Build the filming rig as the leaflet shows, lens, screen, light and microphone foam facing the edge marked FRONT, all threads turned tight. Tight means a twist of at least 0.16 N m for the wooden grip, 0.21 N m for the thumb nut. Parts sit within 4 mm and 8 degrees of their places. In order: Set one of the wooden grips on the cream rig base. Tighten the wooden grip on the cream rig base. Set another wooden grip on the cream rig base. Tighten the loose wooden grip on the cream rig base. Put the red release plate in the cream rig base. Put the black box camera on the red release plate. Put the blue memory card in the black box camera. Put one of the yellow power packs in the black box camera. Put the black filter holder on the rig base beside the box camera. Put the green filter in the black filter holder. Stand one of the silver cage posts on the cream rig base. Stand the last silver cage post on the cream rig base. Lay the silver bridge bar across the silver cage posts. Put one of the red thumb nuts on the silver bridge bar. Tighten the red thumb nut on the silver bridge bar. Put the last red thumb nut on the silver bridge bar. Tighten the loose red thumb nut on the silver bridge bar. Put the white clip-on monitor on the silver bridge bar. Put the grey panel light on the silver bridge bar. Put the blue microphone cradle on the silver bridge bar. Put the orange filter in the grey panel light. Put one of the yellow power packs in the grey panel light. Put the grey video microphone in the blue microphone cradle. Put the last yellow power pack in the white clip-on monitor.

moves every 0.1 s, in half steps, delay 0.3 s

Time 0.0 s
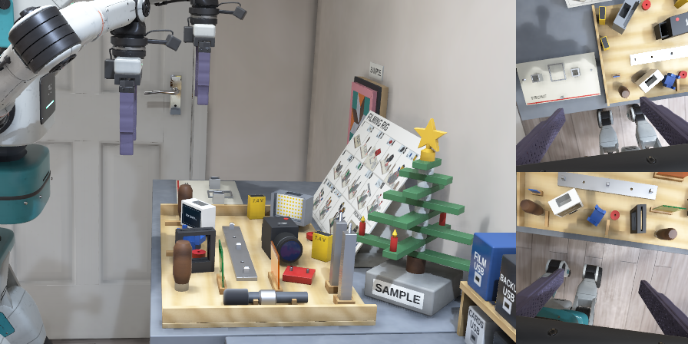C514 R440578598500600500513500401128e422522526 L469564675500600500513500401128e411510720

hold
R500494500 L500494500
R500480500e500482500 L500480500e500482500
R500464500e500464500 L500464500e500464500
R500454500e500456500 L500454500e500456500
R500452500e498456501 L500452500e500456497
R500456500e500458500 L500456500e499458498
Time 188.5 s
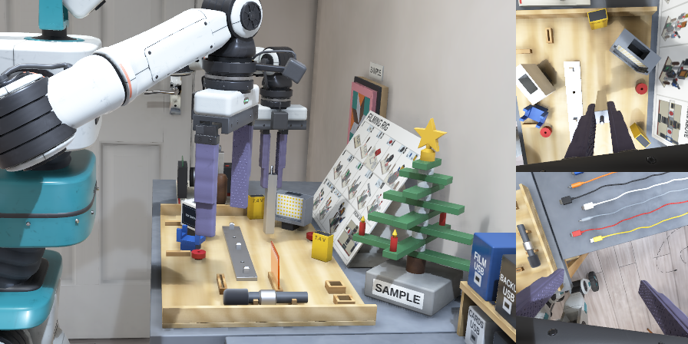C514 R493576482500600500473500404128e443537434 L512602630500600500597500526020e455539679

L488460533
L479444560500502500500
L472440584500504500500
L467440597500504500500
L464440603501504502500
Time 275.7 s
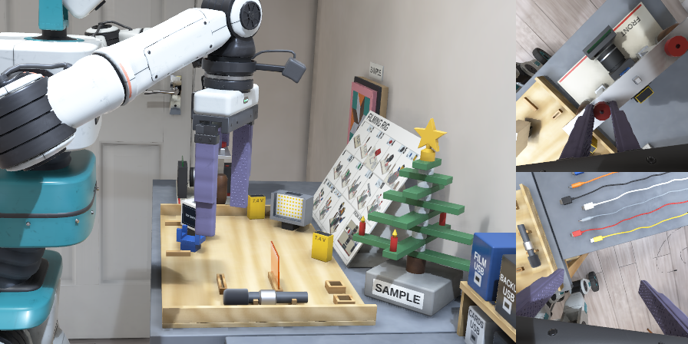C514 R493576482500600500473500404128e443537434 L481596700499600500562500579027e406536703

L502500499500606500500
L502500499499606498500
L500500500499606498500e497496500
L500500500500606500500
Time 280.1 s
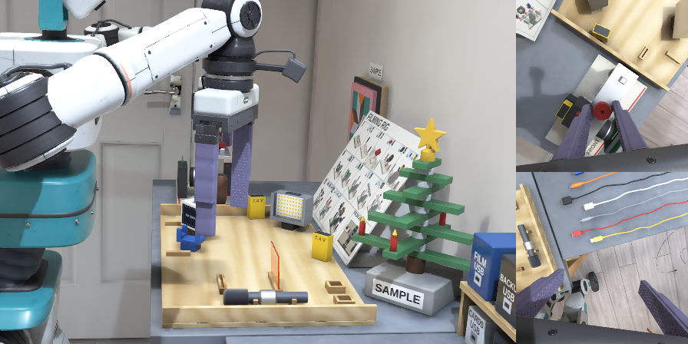C514 R493576482500600500473500404128e443537434 L481596700500600500444500417037e406535703

hold
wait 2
L500500500500544500500
L500500500500590500500
L500500500500606500500
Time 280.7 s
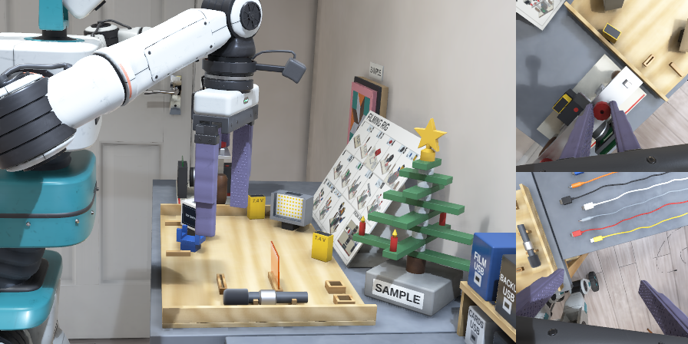C514 R493576482500600500473500404128e443537434 L481596700500600500448500415027e406535703

L500500500500606500500e502494499
L500500500500606500500
L500500500500606500500
L500500500500606500500
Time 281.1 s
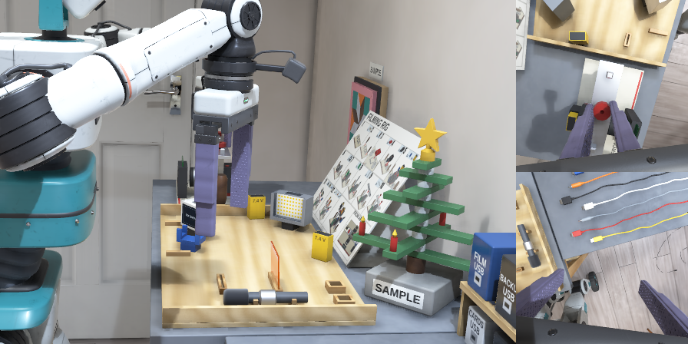C514 R493576482500600500473500404128e443537434 L481596700500600500404500472027e406535703

L500500500500606500500
L500500500500606500500
L500500500500606500500e497496500
L500500500500606500500
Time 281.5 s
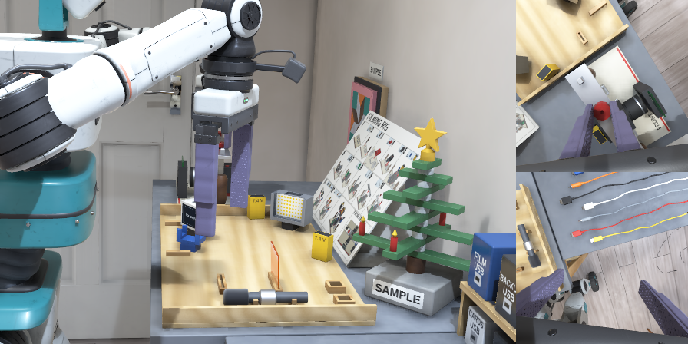C514 R493576482500600500473500404128e443537434 L481596700500600500413500550027e406536703

L502500499500606500500
L502500499500606500500
L502500499500606500500
L500500500500606500500e497498500
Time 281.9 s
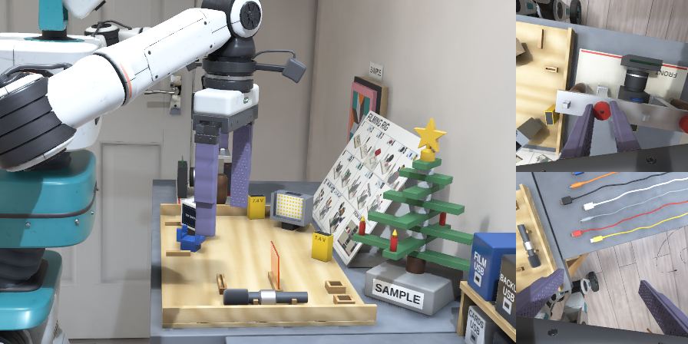C514 R493576482500600500473500404128e443537434 L481596700499600500476500597027e406536703

L500500500499606498500
L502500499499606498500
L502500499500606500500
L502500499500606500500
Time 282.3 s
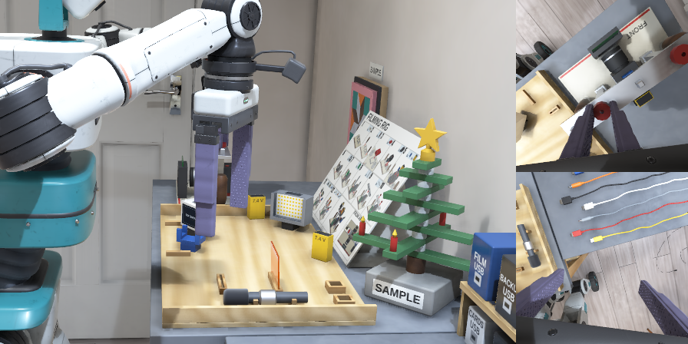C514 R493576482500600500473500404128e443537434 L481596700500600500553500585027e406536703

L502500499500608500500e497496500
L502500499500608500500
L502500499500606500500
L499500498499606498500
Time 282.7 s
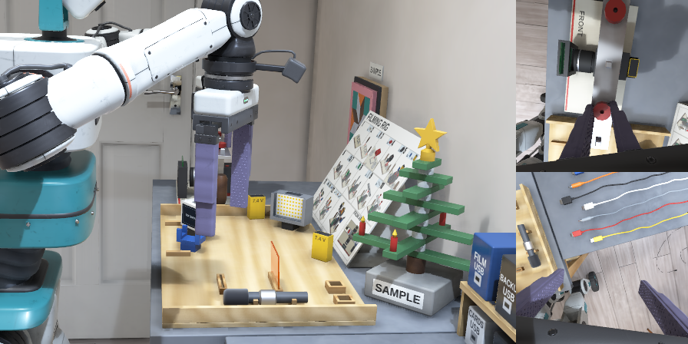C514 R493576482500600500473500404128e443537434 L481596700500600500598500520027e406536703

L499500498499606498500
L502500499500606500500e497496500
L502500499498602501500
L502500499498588501500
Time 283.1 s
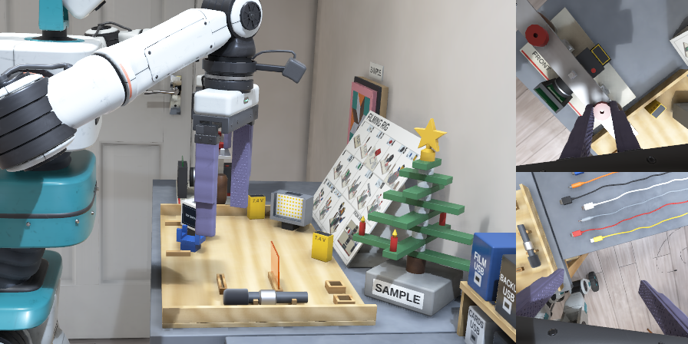C514 R493576482500600500473500404128e443537434 L481596700500600500582500442027e406537703

L499500498500568500510
L499500498500538500500
hold
L500500500500502500500
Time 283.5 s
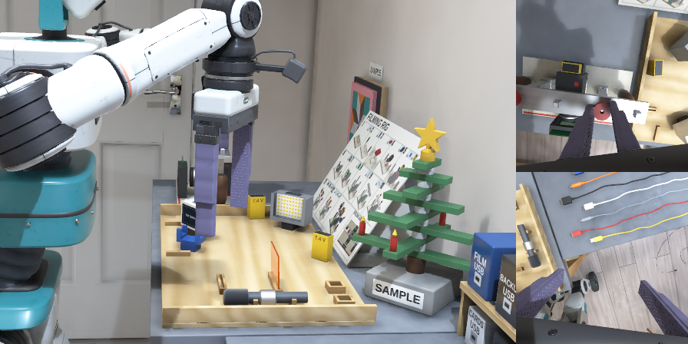C514 R493576482500600500473500404128e443537434 L481596700500600500534500406027e406536703

L500500500500498500500
L500500500500484500500
L500500500500466500500
L500500500500436500500
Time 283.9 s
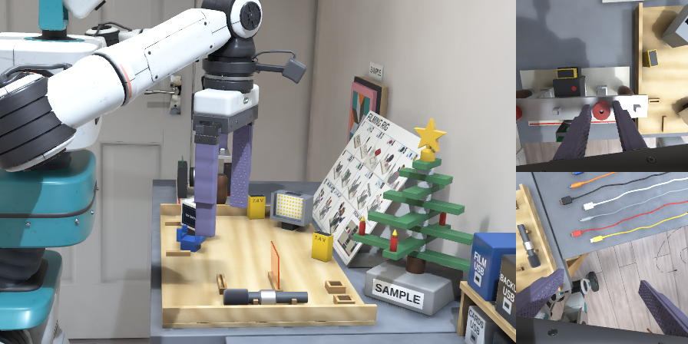C514 R493576482500600500473500404128e443537434 L481596699500600500524500403037e406537703

L500500500500410500500
L500500500500400500500e494494499
L500500500500396500500
L500500500500396500500
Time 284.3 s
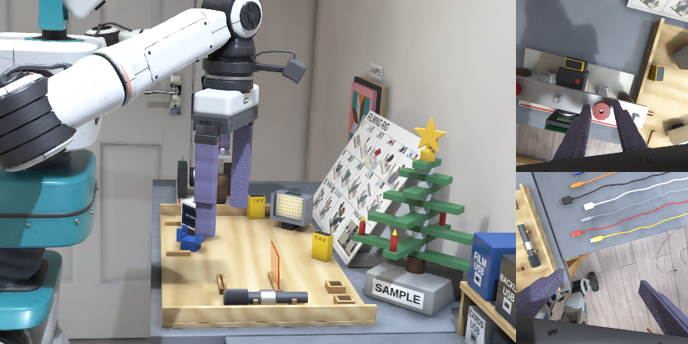C514 R493576482500600500473500404128e443537434 L481596699500600500565501424037e406537703

L498500501500398500500
L498500501500398500500
L500500500500396500500
L500500500500396500500e497496500
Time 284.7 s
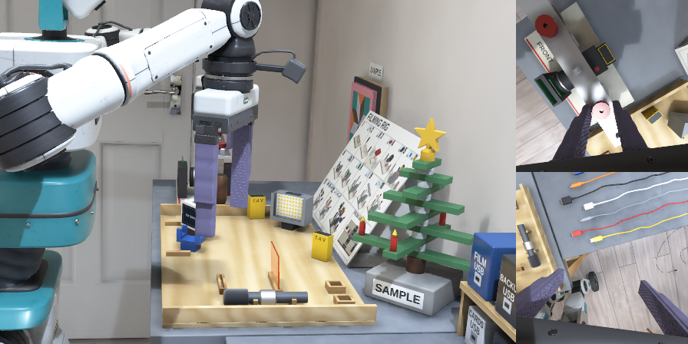C514 R493576482500600500473500404128e443537434 L481596699500600500600501492037e406536703

L500500500502398499500
L502500499502398499500
L500500500500396500500
L500500500499396498500e497496500
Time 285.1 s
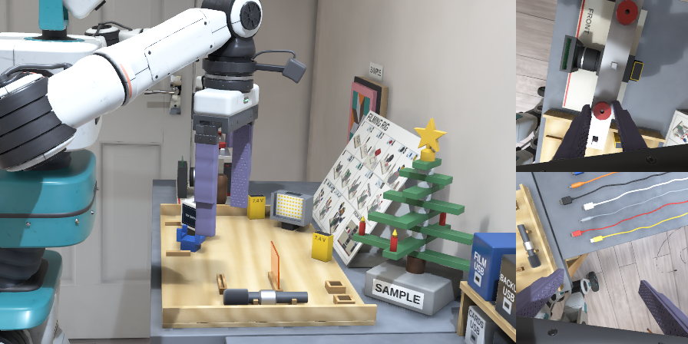C514 R493576482500600500473500404128e443537434 L481596700499600500582500557037e406536703

L500500500500398500500
L500500500500398500500
L500500500500398500500
L500500500500396500500
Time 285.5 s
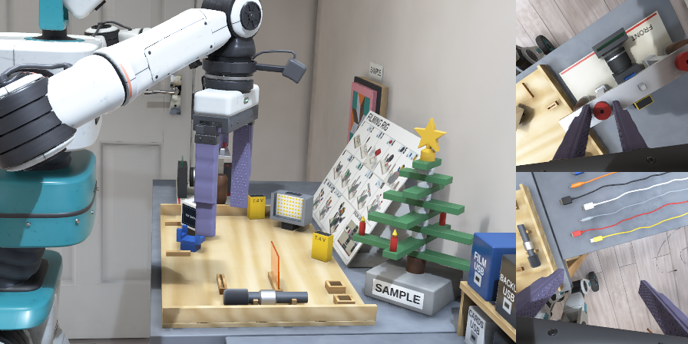C514 R493576482500600500473500404128e443537434 L481596699500600500508500600037e406536703

L500500500500396500500e497496500
L500500500502398499500
L500500500502398499500
L500500500500396500500
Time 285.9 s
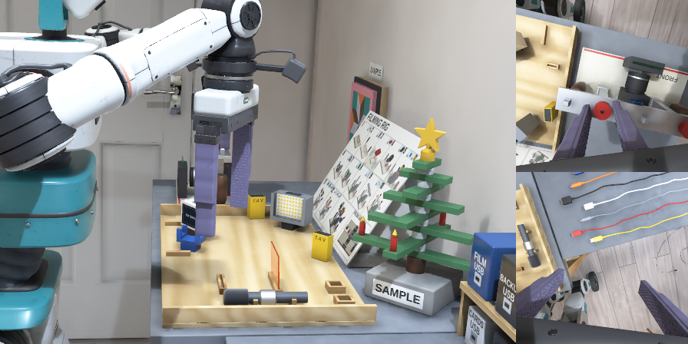C514 R493576482500600500473500404128e443537434 L481597699500600500435500576037e406536703

L501500502498400501500
L500500500500414500500e502492499
L500500500500434500480
L500500500500462500500
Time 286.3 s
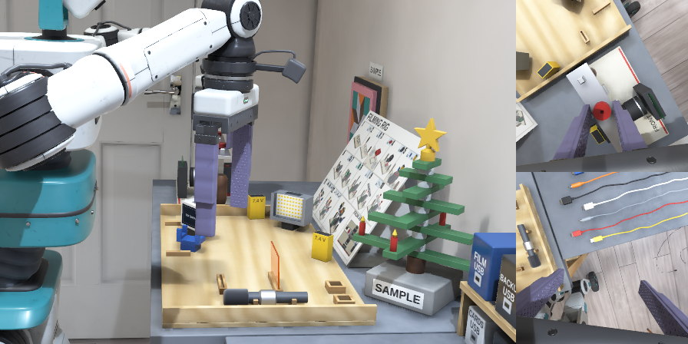C514 R493576482500600500473500404128e443537434 L481596700500600500400500509037e406536703

L500500500500484500500
hold
hold
hold
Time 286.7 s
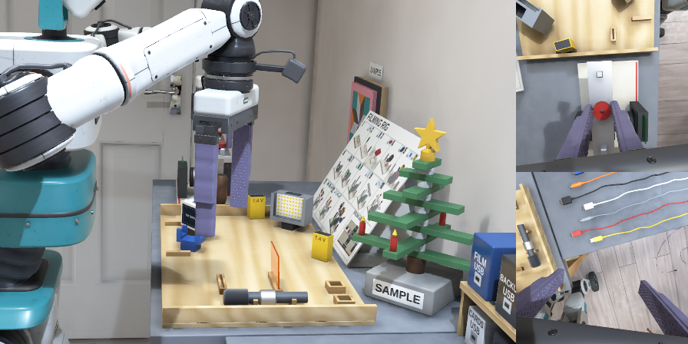C514 R493576482500600500473500404128e443537434 L481597700500600500403500476027e406535703

hold
L500500500500546500500
L500500500500590500500
L500500500500604500500
L500500500500606500500
L500500500500606500500e502494499
